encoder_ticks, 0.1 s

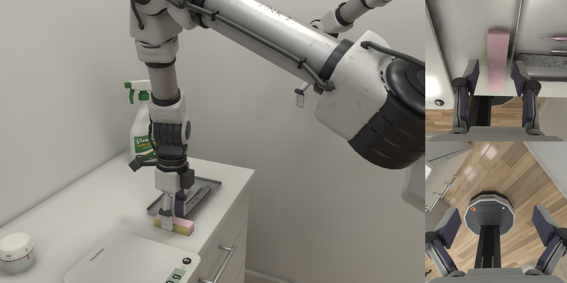R joints 125 -17 68 11 -56 8, 660 -97 199, 0 0 -100, 0 -100 0, 96. L joints 124 33 110 -62 -20 77, 472 414 31, 0 1 -100, 70 -71 0, 48. Torso joints 676. Camera -212 604 511, 85 -36 -38, -38 -93 1
3469,1858,2821,2177,1409,2133,96,3461,2420,3294,1339,1817,2927,48,676

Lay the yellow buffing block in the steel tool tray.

3469,1858,2821,2177,1409,2133,96,3462,2420,3294,1345,1815,2920,20,676
